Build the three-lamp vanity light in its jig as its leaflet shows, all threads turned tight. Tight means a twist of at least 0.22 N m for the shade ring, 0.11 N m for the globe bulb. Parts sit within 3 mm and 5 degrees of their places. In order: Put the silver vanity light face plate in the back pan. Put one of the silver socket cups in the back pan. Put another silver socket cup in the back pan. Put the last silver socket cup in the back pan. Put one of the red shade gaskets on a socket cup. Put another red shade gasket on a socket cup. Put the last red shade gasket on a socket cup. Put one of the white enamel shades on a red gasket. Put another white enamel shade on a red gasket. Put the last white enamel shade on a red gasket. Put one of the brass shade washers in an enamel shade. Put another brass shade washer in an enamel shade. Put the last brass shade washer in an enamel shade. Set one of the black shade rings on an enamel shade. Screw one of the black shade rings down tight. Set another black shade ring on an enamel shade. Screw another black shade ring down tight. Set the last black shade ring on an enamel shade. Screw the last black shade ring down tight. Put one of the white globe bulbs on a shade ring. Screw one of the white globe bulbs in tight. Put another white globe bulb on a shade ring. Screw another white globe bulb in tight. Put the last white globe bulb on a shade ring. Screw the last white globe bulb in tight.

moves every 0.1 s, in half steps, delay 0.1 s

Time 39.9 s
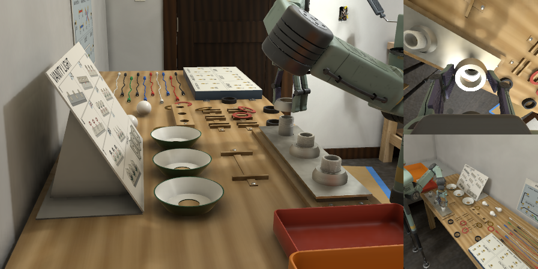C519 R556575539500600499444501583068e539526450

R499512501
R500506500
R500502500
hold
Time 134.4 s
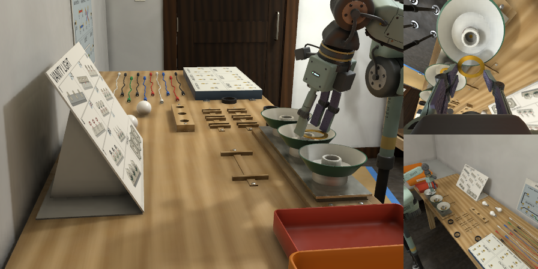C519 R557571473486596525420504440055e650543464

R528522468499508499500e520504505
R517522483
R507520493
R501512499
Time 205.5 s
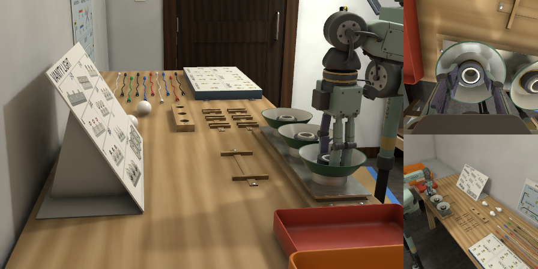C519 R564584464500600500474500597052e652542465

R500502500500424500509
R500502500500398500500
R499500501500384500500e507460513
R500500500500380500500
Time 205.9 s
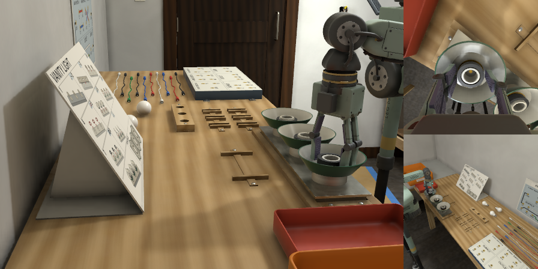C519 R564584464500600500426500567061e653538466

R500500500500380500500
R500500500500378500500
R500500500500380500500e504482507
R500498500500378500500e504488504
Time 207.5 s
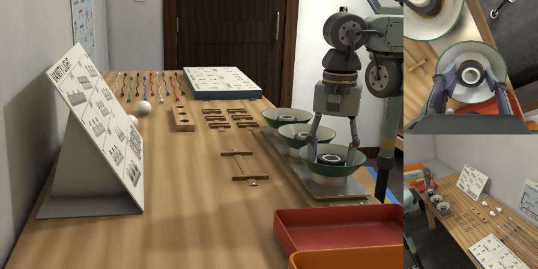C519 R564584464500600500596500472061e654528469

R500500500500382500500e499502499
R500500500500390500500e500500500
R500500500501414501487
R500500500500484500500
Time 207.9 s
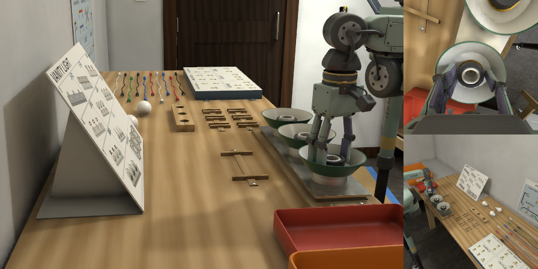C519 R564584464500600500586500551061e654528469

R500500500500558500500
R499500501500600500500e497542483
R500500500500616500500
R500500500500622500500
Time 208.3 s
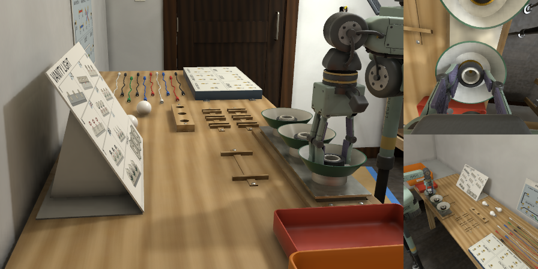C519 R564584464500600500599500512053e654531468

R500500500500624500493
R500500500500622500504e498514496
R500502500500620500500e499504499
R499502501500620500500e500500500
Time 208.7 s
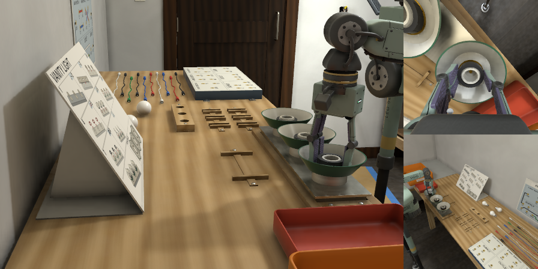C519 R564584464500600500570500429052e653538466

R499502501500622500500e501496501
R499500501500620500500
R499500501500620500500e500500500
R499500501499622501500e500500500
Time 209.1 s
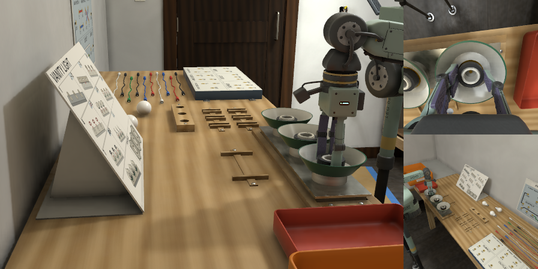C519 R564584464500600500489500401052e653539466

R499500501499622501500e501496501
R499502501500620500500e503500500
R499502501500624500500
R499502501500622500500e501496501
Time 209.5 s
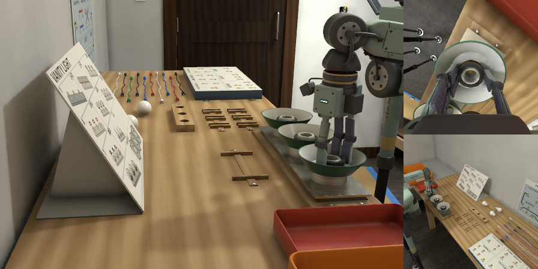C519 R564584464500600500415500447052e653538466

R499502501500622500500
R499500501500620500500e504496501
R500500500501620501500e504498501
R501500501501620501500
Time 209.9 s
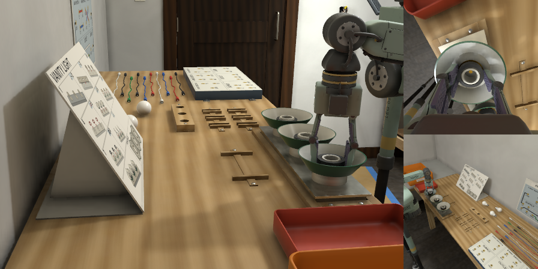C519 R564584464500600500406500533052e653539466

R500500500500622500500e503502500
R500500500500612500500e503492503
R500500500501594501500
R500500500501558501500
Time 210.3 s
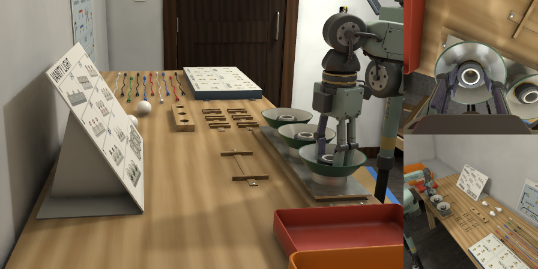C519 R564584464500600500463500593052e653538466

hold
hold
hold
R500500500500470500510
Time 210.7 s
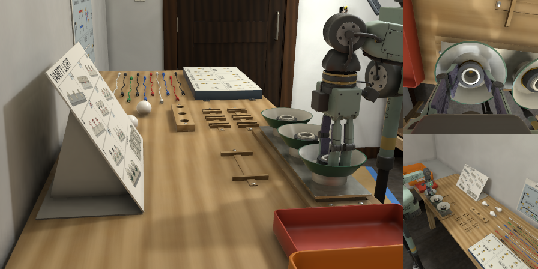C519 R564584464500600500479500598052e653540465

R500500500500438500509
R500500500501408501500
R500500500501388501500
R500500500500380500500e506458514
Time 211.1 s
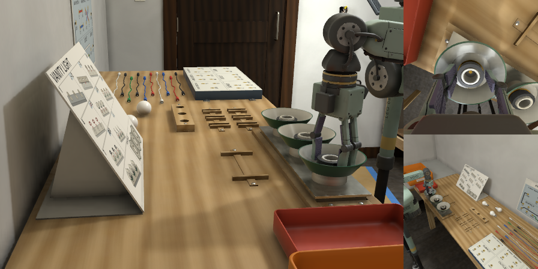C519 R564585464500600500433500575061e653537466

R500500500500380500500
R500500500500378500500
R500500500501380501500e503488506
R500500500500378500500e501496501
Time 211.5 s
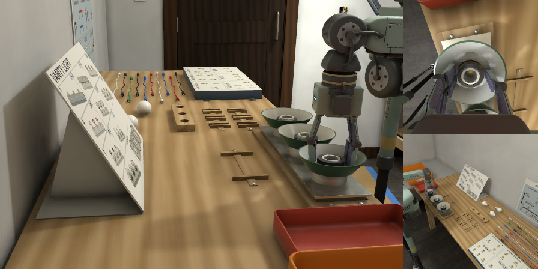C519 R564585464500600500400500496061e654529469

R500500500500378500500e500508497
R500500500500378500500
R500500500501378501500e501500501
R501498499500378500500e501496501
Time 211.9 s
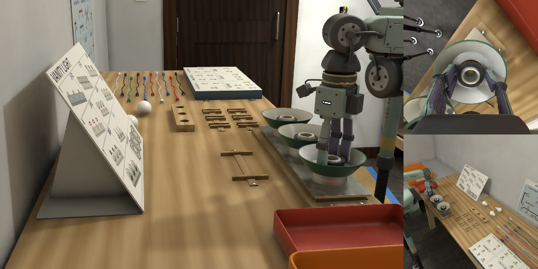C519 R564585464500600500442500419061e654528469

R500500500500380500500e500506497
R500500500500380500500e501496501
R500502500500380500500e500506497
R500500500500378500500
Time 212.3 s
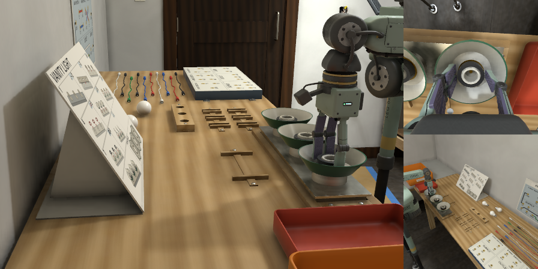C519 R564584464500600500526500403061e654528469

R500500500501376501500e501506499
R500498500500376500500e501498501
R500500500501376499500e500508497
R500500500501380499500e499496501
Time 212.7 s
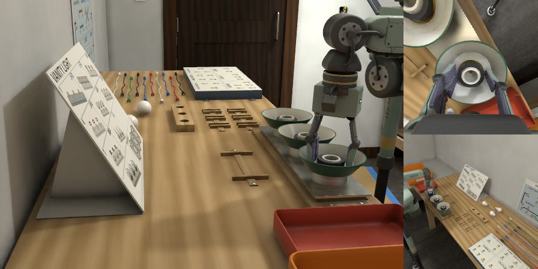C519 R564584464500600500592500461061e654528469

R500502500500382500500e500508497
R500500500500398500500e501504499
R499500501500428500487
R500500500500486500500
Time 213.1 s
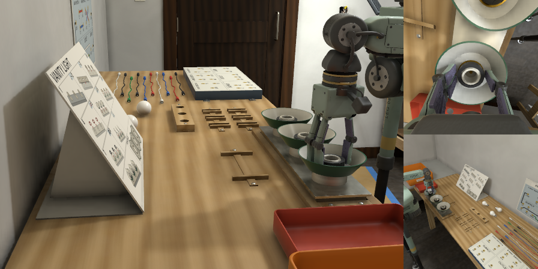C519 R564585464500600500592500538061e654529469

R501500501500544500500
R500500500500588500500
R499500499500612500493
R499500499499622501500
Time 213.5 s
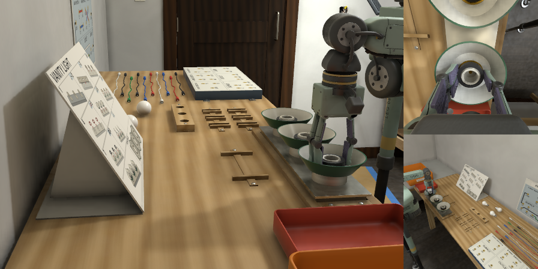C519 R564585464500600500600500502052e654531468

R499500499499622501500
R499500499500624500500e496530490
R497500500501620501500e498512496
R497500500501622501500
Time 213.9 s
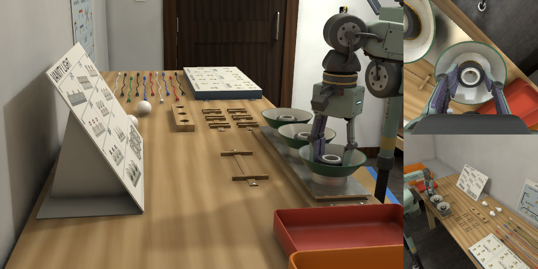C519 R564585464500600500564500423052e653538466

R497500500500622500500e501494501
R499500501501622501500
R499500501501624501500e501506499
R499500501501620501500e501496501
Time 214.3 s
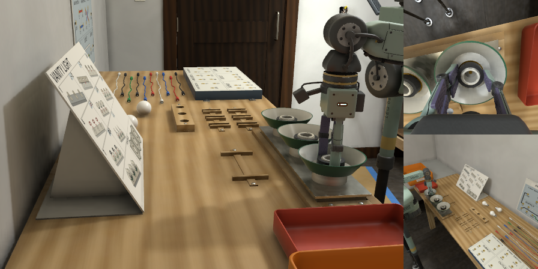C519 R564585464500600500479500402052e653539466

R499500501500620500500
R499500501500622500500e501494501
R500500503500622500500e501496501
R500500503500622500500e501496501
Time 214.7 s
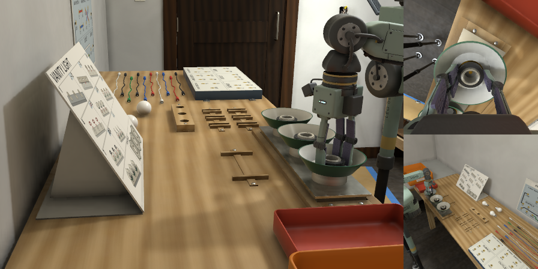C519 R564585464500600500411500455052e653539465

R500500503500622500500e501498501
R500500503500624500500
R500500503500622500500e500500500
R501500501500624500500e501496501
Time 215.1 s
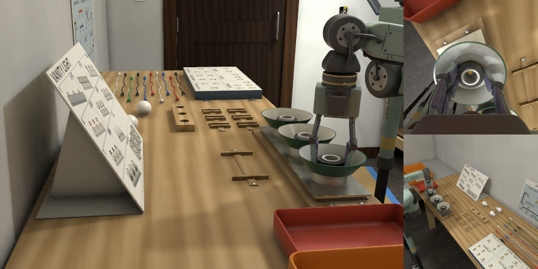C519 R564585464500600500409500542052e653540465

R501500501500616500500
R501500501500602500500
R501500501500578500500
R501500501500544500500
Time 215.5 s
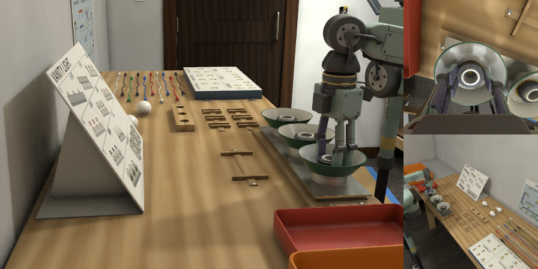C519 R564585464500600500466500594052e652542465

hold
hold
hold
R500500500500466500510
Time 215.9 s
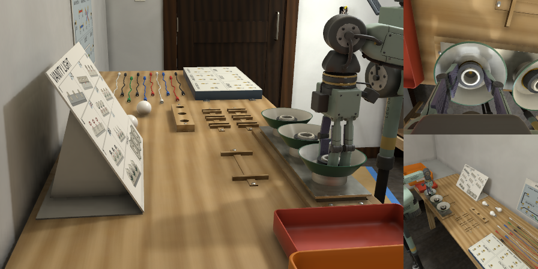C519 R564585464500600500479500598052e652544464

R500500500500432500509
R501500501500404500500e506470508
R501500501500386500500
R501500499500378500500
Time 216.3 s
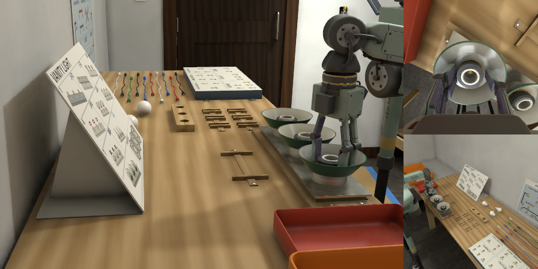C519 R564585465500600500433500574061e653540465

R500500497501378501500e506458514
R499500499501378501500
R500498500500380500500
R500500500500378500500e502474510
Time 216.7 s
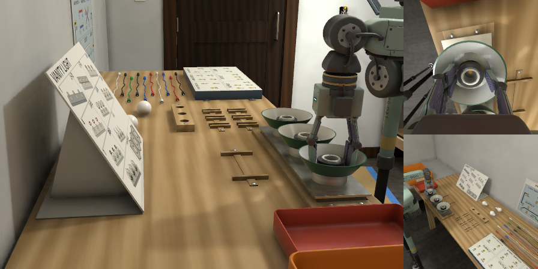C519 R564585464500600500400500493061e654532468

R500500500500378500500e502490504
R500500500501376501500e501500501
R500500500501378501500e503502500
R500500500500378500500e501502499
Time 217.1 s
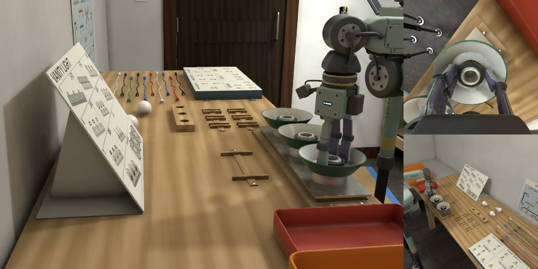C519 R564585464499600500444500417061e654528469

R500500500501380499500e499502499
R500500500501378499500e500500500
R500500500500380500500e500502500
R500500500500380500500e501504499
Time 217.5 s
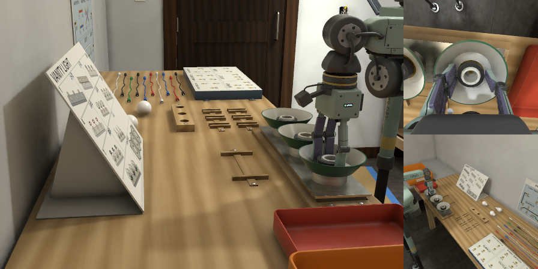C519 R564585464500600500530501405061e654528469

R500500500500378500500e501502499
R500500500500380500500e500498500
R500500500500378500500e500500500
R500500500500376500500e500502500
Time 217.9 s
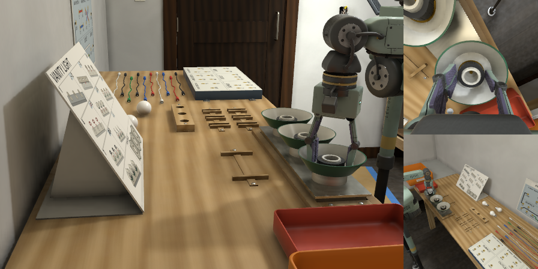C519 R564585464499600500593501463061e654529469

R500500500501380499500e500502500
R500500500501396499500
R500500500500424500487e501496501
R500500500500500500500
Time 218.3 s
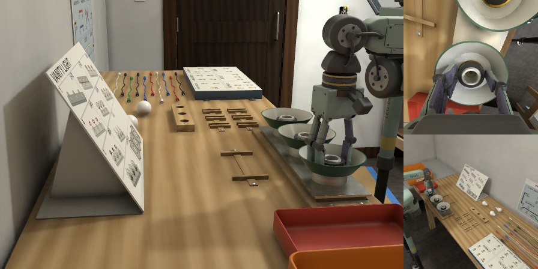C519 R564585464500600500591500542061e654528470

R500500500500574500500e498540484
R500502500500610500500
R499502501500614500500
R499502501499618501500
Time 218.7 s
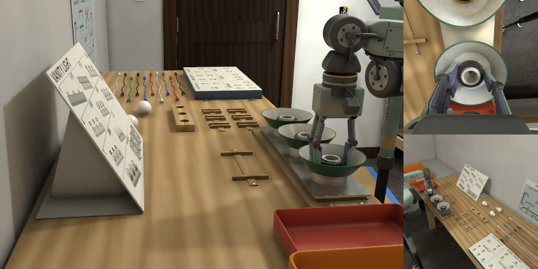C519 R564585464500600500600500492052e654534467

R499502501500618500494
R499502501500616500500e497508497
R499502501500618500500
R499502501501616501500e500502500
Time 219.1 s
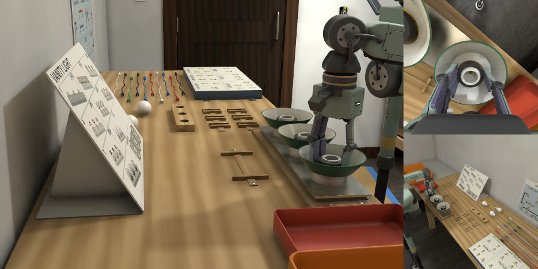C519 R564585464500600500559500419052e653539465

R499502501500616500500e501496501
R499502501500618500500
R499502501500616500500e501494501
R499502501500616500500e503490503
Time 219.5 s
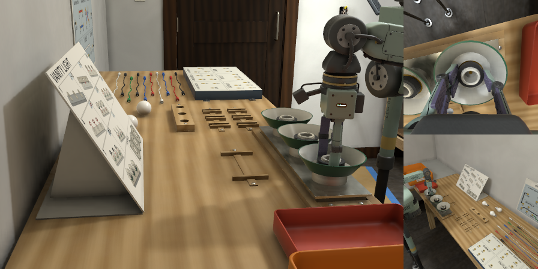C519 R564585464500600500478500402052e653540465

R499502501500618500500e500500500
R499502501500618500500e503502500
R499502501500618500500
R500502500500618500500e501496501
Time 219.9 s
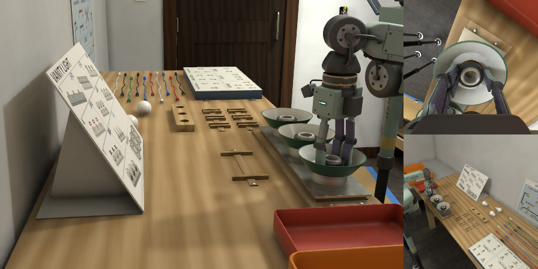C519 R564585464500600500411500454052e653539466

R500502500500614500500e503492503
R500502500500616500500
R500502500500616500500e500502500
R500502500500594500500e503490503
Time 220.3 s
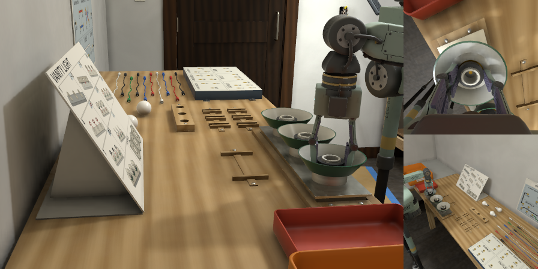C519 R564585464500600500406500535053e653540465

R500502500499572501500
R499502499500552503506
R497502497499540501504
R499502499500524500500
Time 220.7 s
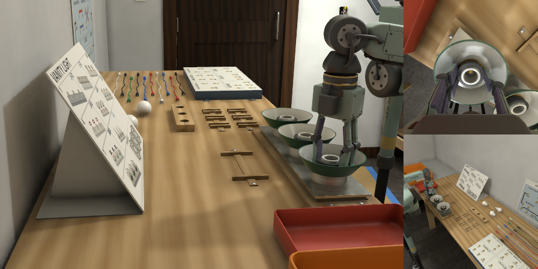C519 R564585464500600500433500574053e653540465

hold
hold
R500502500
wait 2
R500502500500520500500
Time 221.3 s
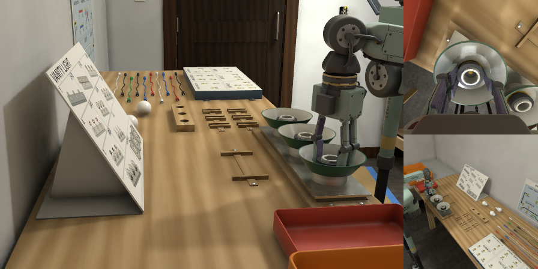C519 R564585464500600500438500579052e653540465

R500502500500540500500
R501502501500550500500
R500502500500548500500
R499502499500530500500
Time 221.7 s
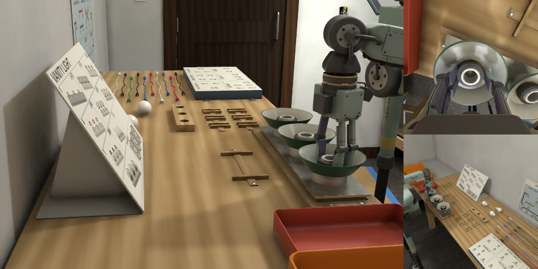C519 R564585465500600500461500592052e653542465

hold
R496502499501504501500
hold
hold
R500500500500500500500
